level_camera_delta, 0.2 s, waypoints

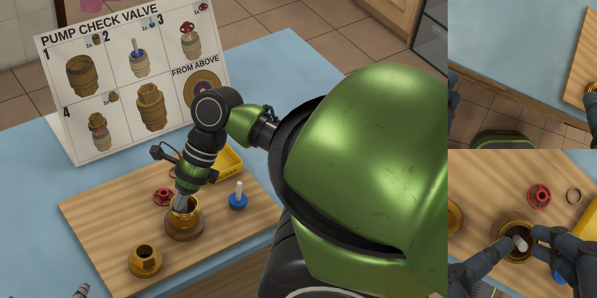R -39 1012 864, -19 94 29, 27 -24 93, 18, tips 0 -18 145, 12 17 146, -12 17 146. L -239 1028 581, -20 81 56, 59 -35 72, 126, tips 0 75 145, 12 -74 147, -12 -74 147. Camera 1128, 3 71 70, 100 -4 0

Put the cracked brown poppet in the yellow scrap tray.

R499509500500500500499t500501500i500500500m500500500 L500500500500500500500
